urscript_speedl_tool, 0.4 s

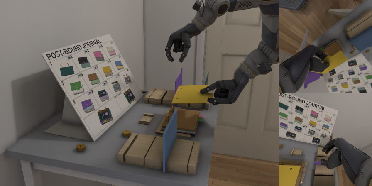R 132 224 985, -19 94 -28, -81 1 58, 25, tips 15 27 124, 24 67 125, 6 67 125, -10 40 66, -22 39 60. L 198 297 793, -94 17 29, -16 -99 3, 0, tips 15 -40 124, 24 -53 125, 7 -52 125, -10 -43 56, -22 -42 50. Base. Camera 414, -1 34 94, 100 3 0

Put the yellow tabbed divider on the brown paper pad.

speedl(in_tool([0.000, 0.000, 0.000, 0.00, 0.00, 0.00]), a=5) # right
rq_move(188) # right
set_thumb([0.000, 0.000, 0.000]) # right
set_index([0.000, 0.000, 0.000]) # right
set_middle([0.000, 0.000, 0.000]) # right
set_ring([0.000, 0.000, 0.000]) # right
set_little([0.000, 0.000, 0.000]) # right
speedl(in_tool([-0.004, -0.076, 0.014, -0.01, -0.03, 0.03]), a=5) # left
rq_move(255) # left
set_thumb([0.000, 0.000, 0.000]) # left
set_index([0.000, 0.000, 0.000]) # left
set_middle([0.000, 0.000, 0.000]) # left
set_ring([0.000, 0.000, 0.000]) # left
set_little([0.000, 0.000, 0.000]) # left
set_base([0.000, 0.000, 0.000])
